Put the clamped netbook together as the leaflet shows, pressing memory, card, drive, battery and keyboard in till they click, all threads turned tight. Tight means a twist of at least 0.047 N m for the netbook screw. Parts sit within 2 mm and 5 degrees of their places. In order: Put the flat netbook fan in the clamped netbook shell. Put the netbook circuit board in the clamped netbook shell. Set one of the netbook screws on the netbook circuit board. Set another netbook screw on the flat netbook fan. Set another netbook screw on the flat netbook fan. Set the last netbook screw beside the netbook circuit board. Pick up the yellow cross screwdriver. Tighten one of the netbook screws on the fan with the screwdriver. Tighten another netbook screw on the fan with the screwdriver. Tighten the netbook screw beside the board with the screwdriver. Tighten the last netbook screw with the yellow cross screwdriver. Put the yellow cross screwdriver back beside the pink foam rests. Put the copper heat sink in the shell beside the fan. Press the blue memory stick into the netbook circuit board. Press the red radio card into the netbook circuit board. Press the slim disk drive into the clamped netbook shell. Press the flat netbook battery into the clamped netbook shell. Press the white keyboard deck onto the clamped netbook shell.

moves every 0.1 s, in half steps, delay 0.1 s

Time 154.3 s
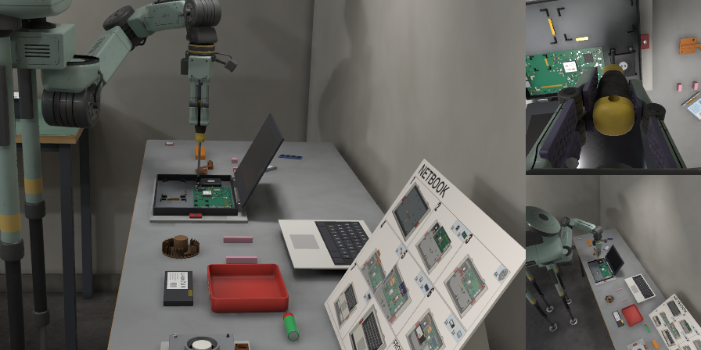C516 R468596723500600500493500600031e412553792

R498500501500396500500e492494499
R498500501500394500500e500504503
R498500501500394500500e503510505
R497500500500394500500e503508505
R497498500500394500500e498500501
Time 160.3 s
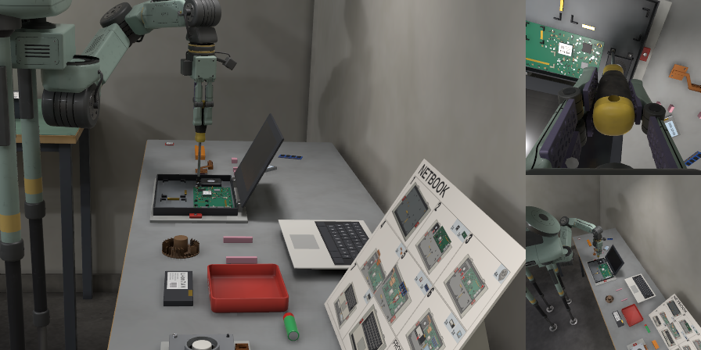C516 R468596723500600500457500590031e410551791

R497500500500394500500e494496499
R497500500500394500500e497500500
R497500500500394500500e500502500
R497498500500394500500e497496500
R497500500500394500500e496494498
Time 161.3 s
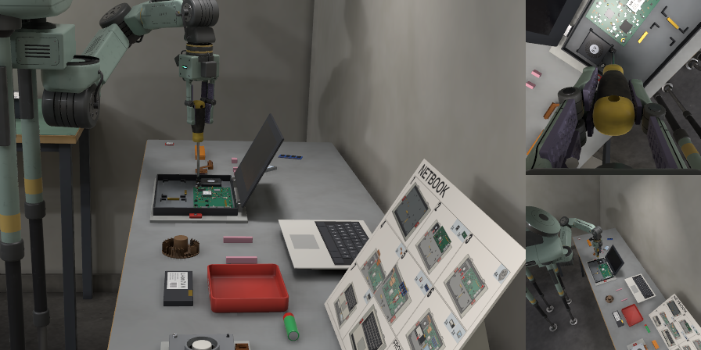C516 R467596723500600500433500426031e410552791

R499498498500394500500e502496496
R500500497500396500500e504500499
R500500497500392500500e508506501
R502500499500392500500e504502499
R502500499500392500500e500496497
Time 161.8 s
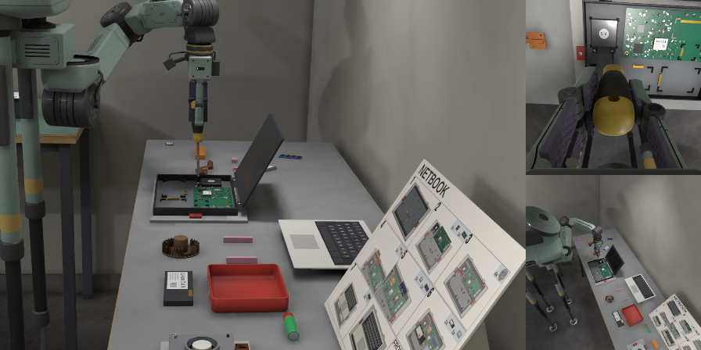C516 R467596722500600500524500403031e410551791

R502500499500400500500e506504501
R502504499500436500500
R502508499e505510504
R500508500500496500500
R502508499500506500500
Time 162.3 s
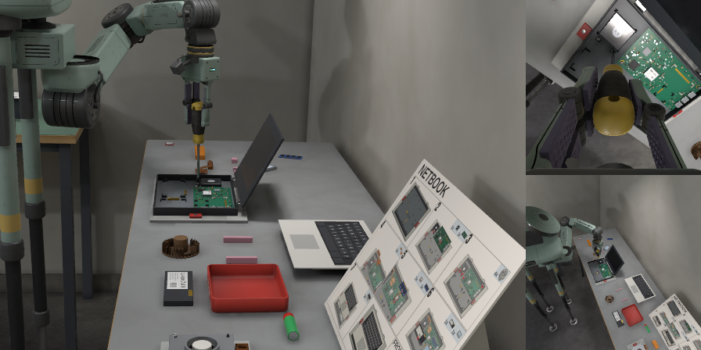C516 R467597722500600500573500432031e411552791

R501506502498542501500e511524509
R498506504497584500500e519544513
R497506502499604498500
R500506500500608500500e521536509
R500506500500610500500e504510502
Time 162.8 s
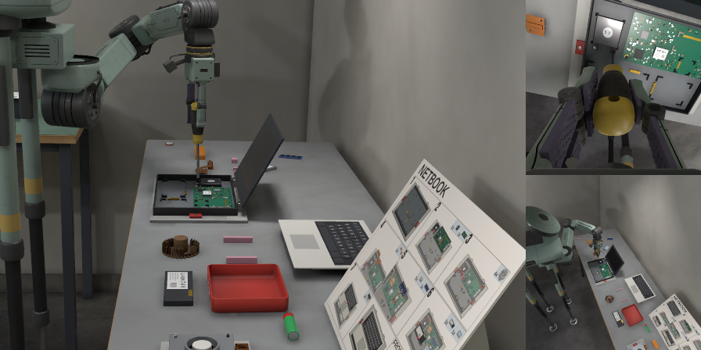C516 R467597722500600500524500403031e416559793

R500506500500610500500e498506504
R497506502499608498500e497508502
R502506503498608501500e495504503
R502506503498608501500e496500501
R501506502500608500500e500504500
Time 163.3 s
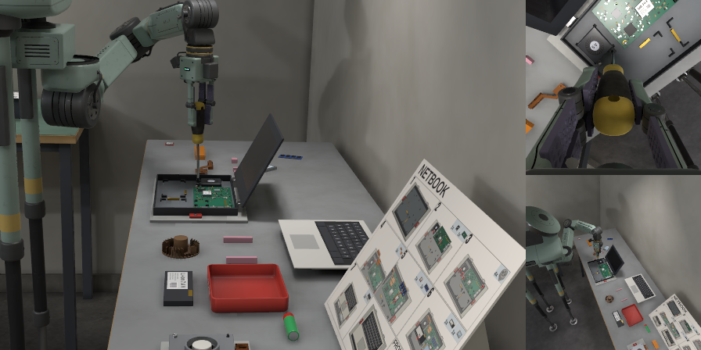C516 R467597723500600500432500426031e416561793

R503506500500610500500e500504503
R503506500500610500500e498500501
R502506499500610500500e497498502
R500506500499610498500e497506502
R500506500499608498500e500508503
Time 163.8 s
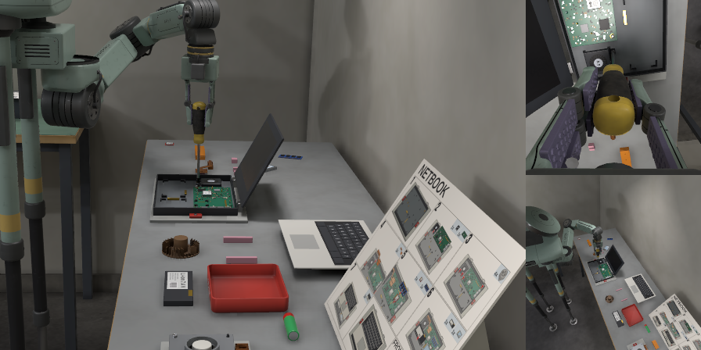C516 R467597723500600501401500515031e416560793

R504506502498610501500e498502501
R504506502498608501500e497498500
R502506499500612500500e500502500
R500506500499612498500e502504499
R503506498500610500500e500498500
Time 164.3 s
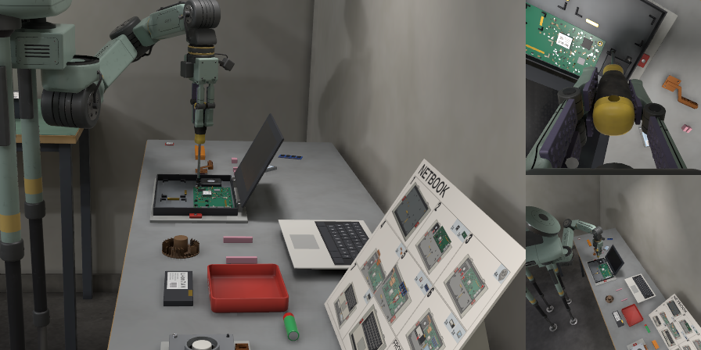C516 R468597723500600500459500591031e416560793

R502506499500608500500e500498500
R502506496500608500500e510512503
R500506497500608500500e523536505
R500506497500602500500
R500506503497566500500
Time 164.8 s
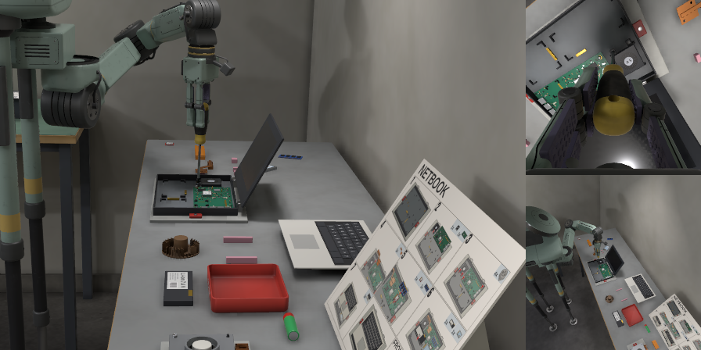C516 R468597722500600501552499585031e419563793

Re505518504
hold
hold
R502500499
R500494500500494500500
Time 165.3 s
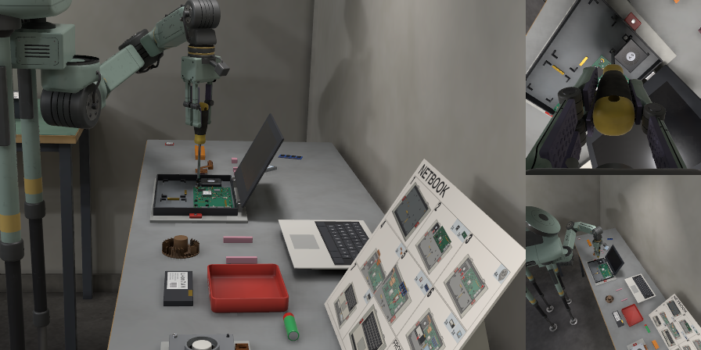C516 R468597723500600499567500574031e422568794

R500492500500458500500e480466497
R500496500500418500500e462444495
R500498503500396500500e454436491
R500500503500394500500e452436488
R500500503500392500500
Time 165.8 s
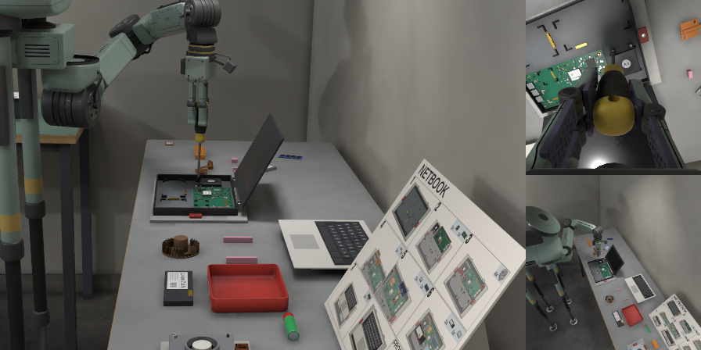C516 R468596723500600500514500599031e416559793

R498500501500392500500e475466489
R500498500500392500500e493492497
R497498500500396500500e501502502
R497500500500394500500e497498500
R496500501500392500500e493494497
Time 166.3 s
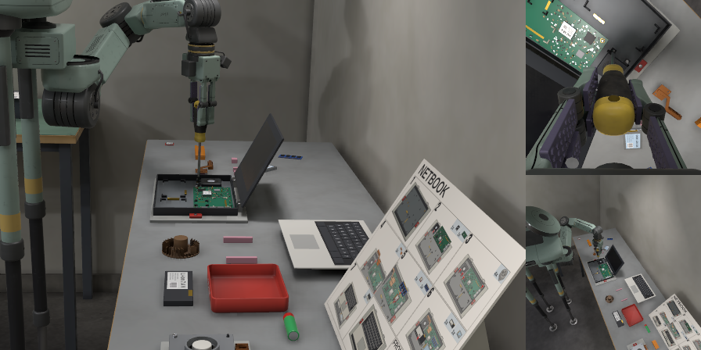C516 R468596723500600500425500567031e410551791

R497500500500394500500e500502500
R497500500500394500500e507510503
R497500500500396500500e507510503
R499500498500392500500e499496498
R499500496500392500500e498492497
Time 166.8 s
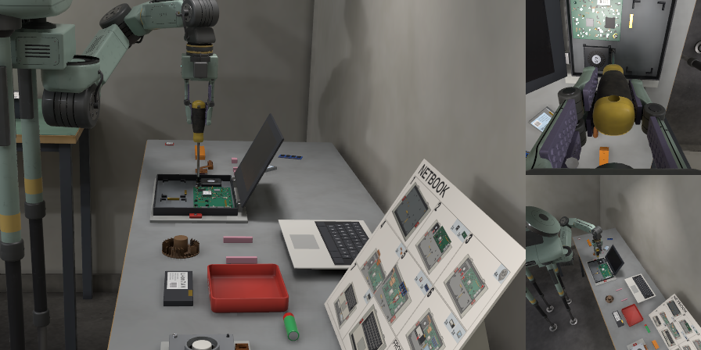C516 R467596723500600500403500475031e410552791

R500500500498402501500e504502499
R501502502498436501500e507510503
R500506500500476500500
R499508498
R499506498
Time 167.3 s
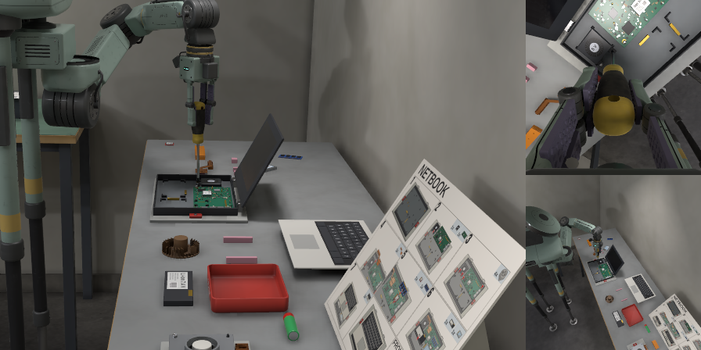C516 R467597723500600500432500426031e410552791

hold
hold
R501506502498528501500
R502506503498554501500
R500506500500566500500
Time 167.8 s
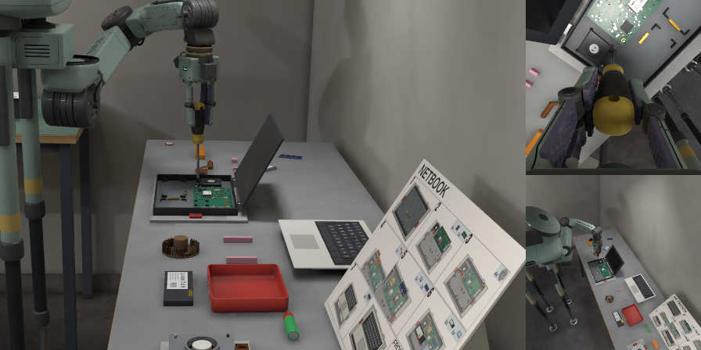C516 R467597723500600500424500435031e411554792

R502506499500568500500e523536508
R502506499500568500500e505510504
R504506502498568501500e502510503
R504506502498566501500e501510504
R502506499500564500500e501508504
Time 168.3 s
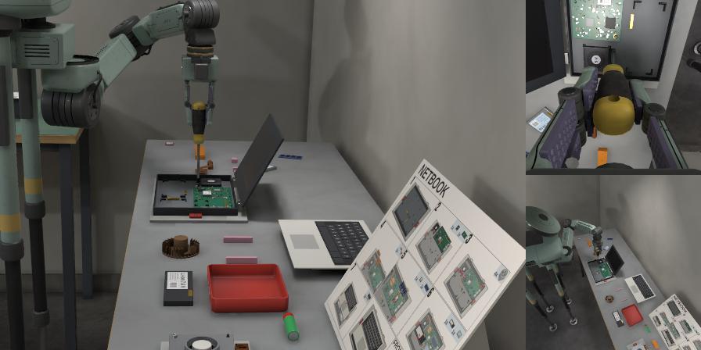C516 R467597723500600500401500490031e416560793

R498506501499550498500
R498506501499534498500e500510503
R500500500500498500500e500500500
Re500494497
hold
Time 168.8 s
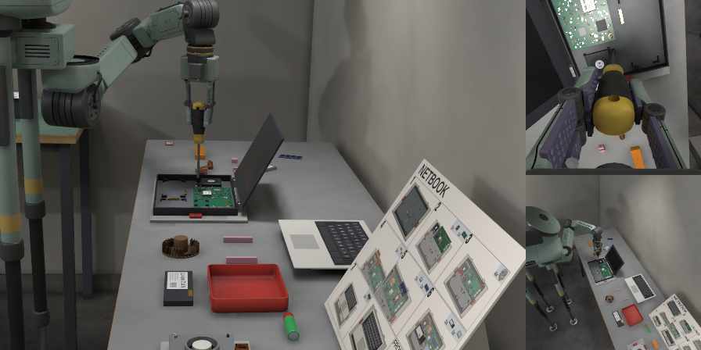C516 R467597723500600500401500514031e416561794

hold
hold
R500484497
R501470494500496500500
R501476494500478500500
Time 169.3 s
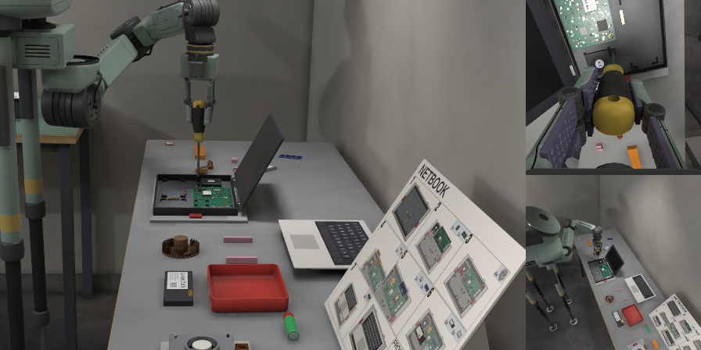C516 R467595723500600500401500514031e416560793

R499490496500456500500e483464490
R499496496500438500500e472454488
R499498496500428500500
R501498494500424500500e490480493
R503498493500424500500e506500498
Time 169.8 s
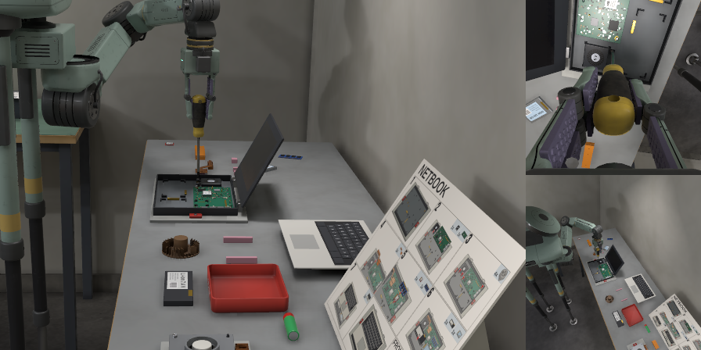C516 R467593721500600501406500465031e412550790

R500498493500422500500e506500498
R500498493500422500500e507500500
R500498493500424500500e506498498
R501500492500422500500e506498498
R500500490500420500500e507502500
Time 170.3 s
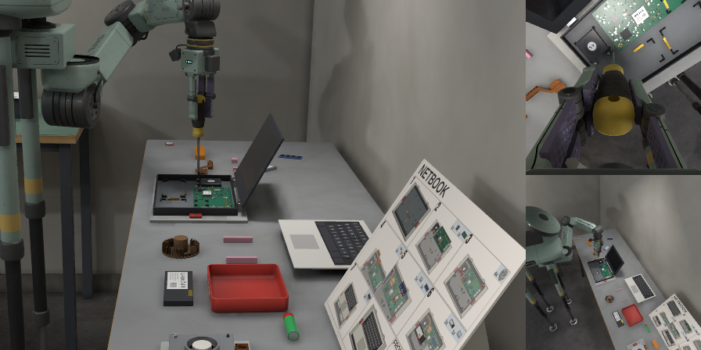C516 R467592719500600500453500412031e413550789

R499500491500422500500e504500499
R500500493500420500500e504500499
R500500493500422500500e507502500
R501500492500422500500e504498499
R501500492500422500500e507500500
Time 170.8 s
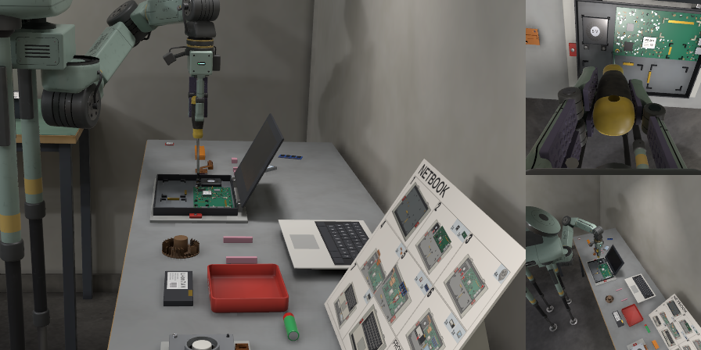C516 R467593717500600500524500403031e415550789

R500500493500424500500e504500499
R501502494500424500500e502498499
R499502496500422500500e504502499
R501502494500422500500e503500500
R499504496500422500500e503502500
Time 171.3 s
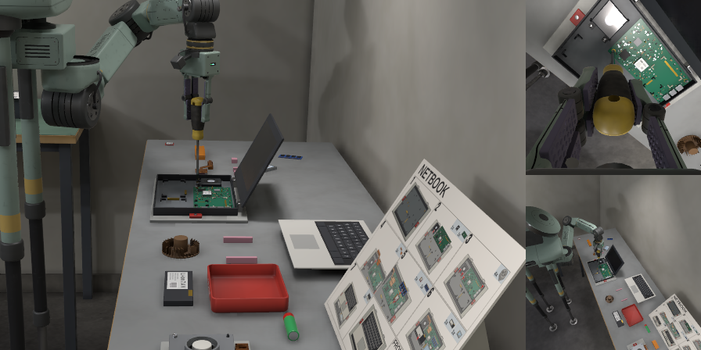C516 R467593716500600500582500442031e417549788

R500504497500422500500e506504501
R500504497500424500500e501502502
R499506498500434500500
R500506500500448500500
R501502502500464500500
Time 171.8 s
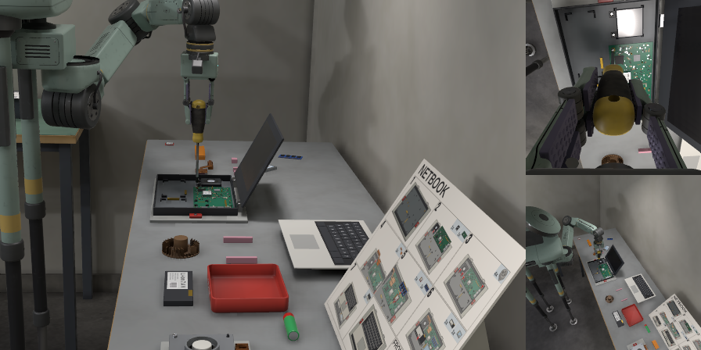C516 R467595715500600500600500505031e416548788

R502500499500480500500
R500500500
hold
hold
R500502500
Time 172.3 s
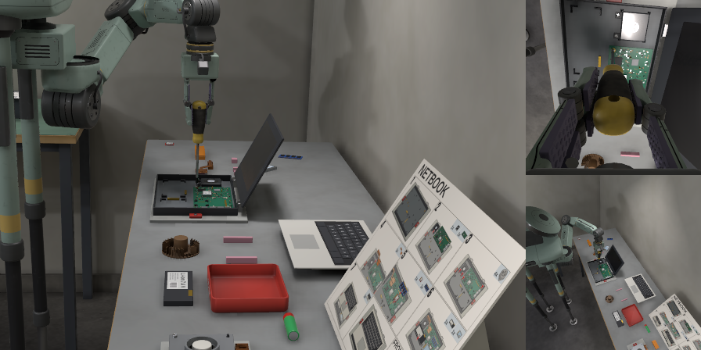C516 R468595715500600500599500517031e414545787

R500504500
R500506500
R500506500
R500508500
R498508501
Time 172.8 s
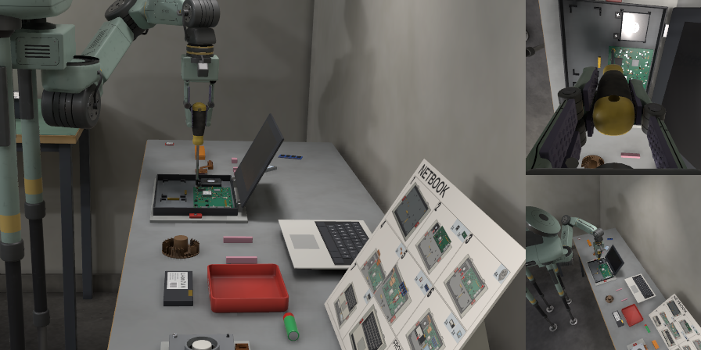C516 R468596715500600500599500517031e414546787

R498506501
hold
R500502500500498500500
hold
R500502500500500500500
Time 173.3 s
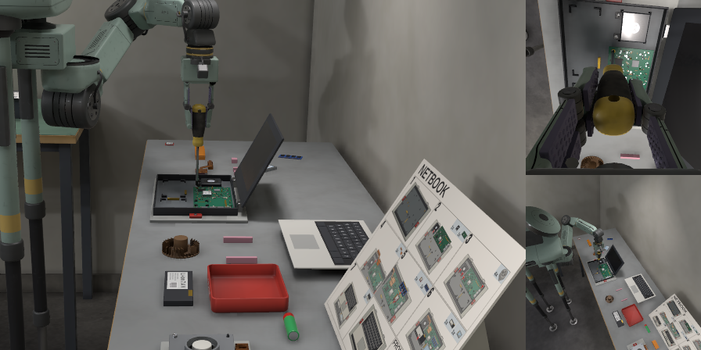C516 R467597715500600500598500518031e414546787

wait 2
R500504500500508500500
R500504500500544500500
R497504500500586500500
R497504500500606500500
R497504500500610500500e541560512
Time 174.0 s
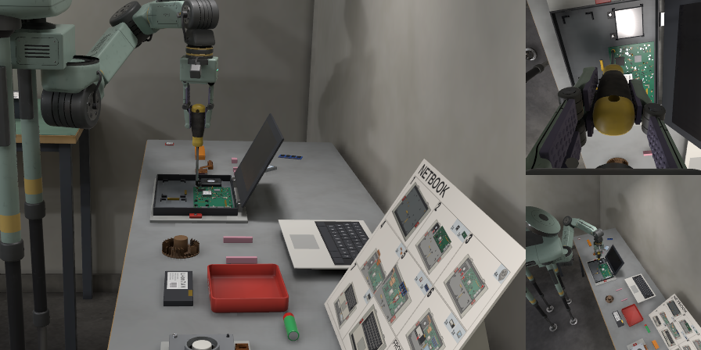C516 R467597715500600500599500486031e418552789

R500504503498612501500e522536506
R500504503498610501500e506512501
R498504501500614500500e500506503
R498504501500612500500e503506500
R498504501500614500500e500502500
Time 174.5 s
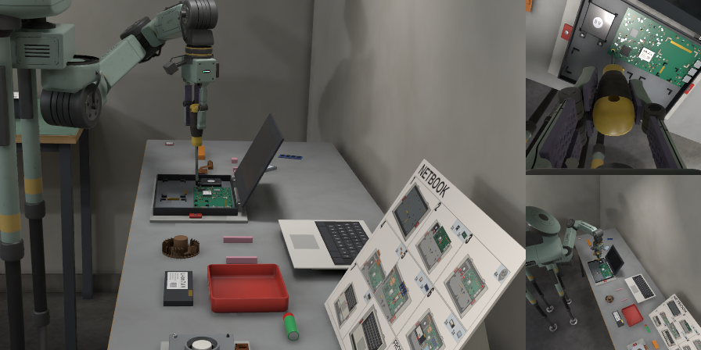C516 R467597715500600500541500409031e424560791

R498504501500610500500e497498500
R498504501500612500500e494498502
R500504503500612500500e496500501
R500504503500612500500e503508500
R500504503500610500500e499500498
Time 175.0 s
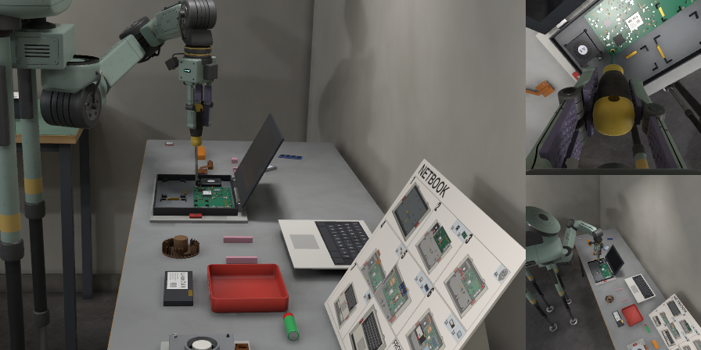C516 R467597715500600500443500418031e423560791

R503504500501614502500e500498500
R503504500501610502500e502498499
R501504502500610500500e500500500
R500504500500610500500e503504500
R500504500500614500500e506508501
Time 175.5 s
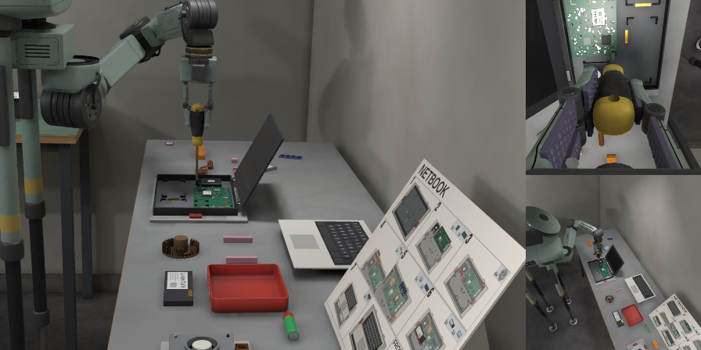C516 R467597716500600500400500503031e423560791

R501504502500612500500e500502500
R502502503498610501500e494496499
R500502500500612500500e496494498
R502502499500612500500e503500498
R503502498501612502500e509504499
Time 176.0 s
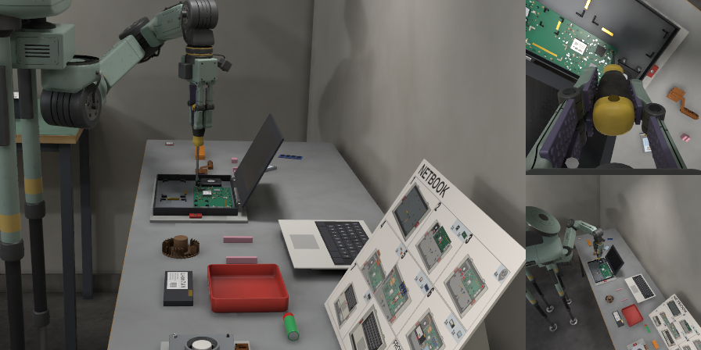C516 R467597716500600500451500587031e423560791

R503502498501612502500e506500498
R500502497500610500500e500498500
R499502498500610500500e508514504
R499502498500602500500e526534501
R500502500500568500500
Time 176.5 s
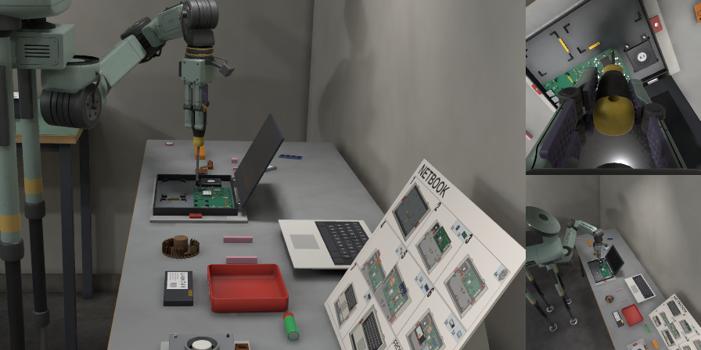C516 R467597715500600500548500588031e425561791

R501502502498526501500
hold
hold
R500496500
R500492500500492500500
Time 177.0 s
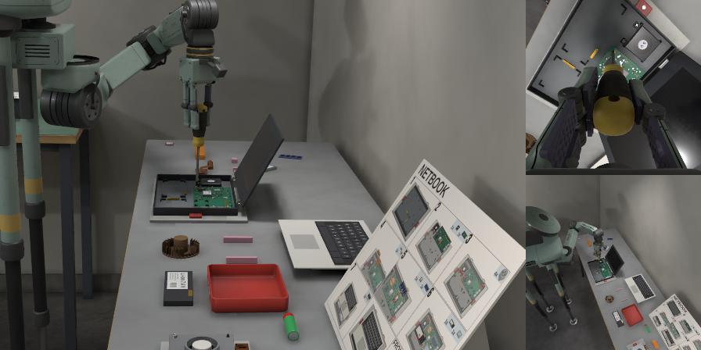C516 R468597715500600500572500569031e428565791

R498492501500456500500e477468499
R498496501500416500500e459442495
R500498503500396500500e450432492
R501498502500396500500
R500498503500396500500e471464491
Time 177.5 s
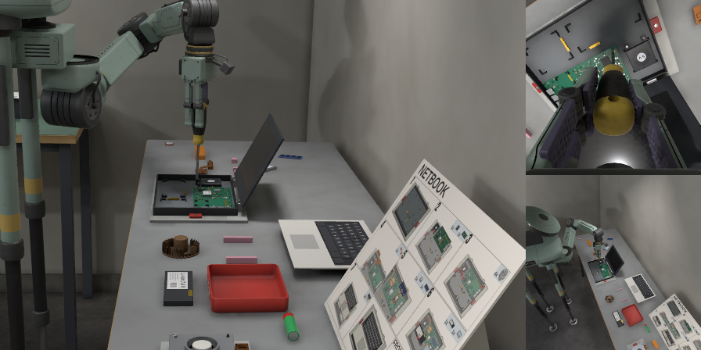C516 R467596716500600500528500596031e421555790

R498500501500392500500e490490497
R498500501500394500500e501504502
R498500501500396500500e497498500
R497500500500396500500e494496499
R497500500500394500500e499498498
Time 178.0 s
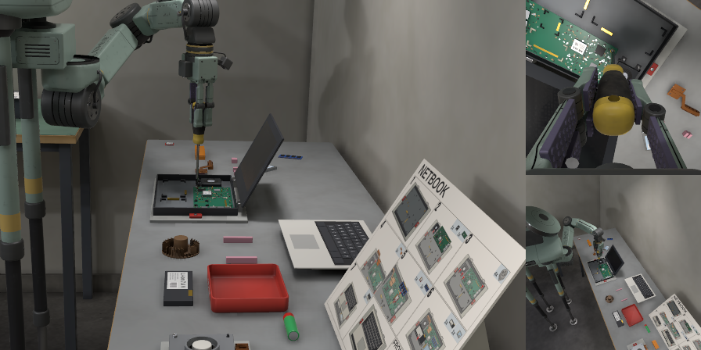C516 R467596716500600500437500577031e417551789

R498498501500394500500e499498498
R497500500500394500500e504504499
R497500500500394500500e502502499
R499500498500392500500e500496497
R499498498500396500500e500496497
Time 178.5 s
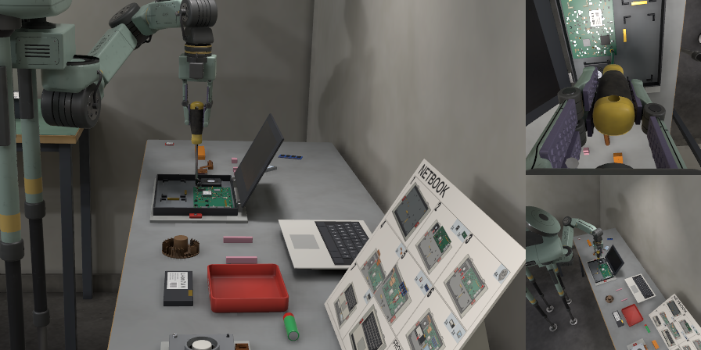C516 R467596716500600500400500490031e416551789

R499500498500394500500e502500499
R500500497500392500500e507506500
R500500497500394500500e504500499
R500500497500394500500e499494498
R500500497500394500500e500498500
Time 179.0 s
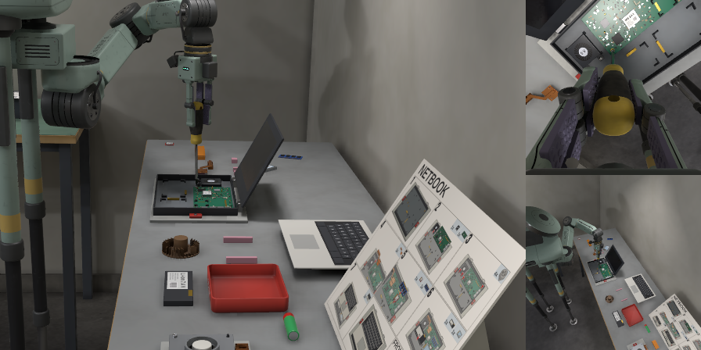C516 R467596715500600500452500412031e417551789

R502500499500392500500e507508503
R502498499500392500500e507508503
R502498499500394500500e499496498
R502500499500400500500e497496500
R502504499500438500500
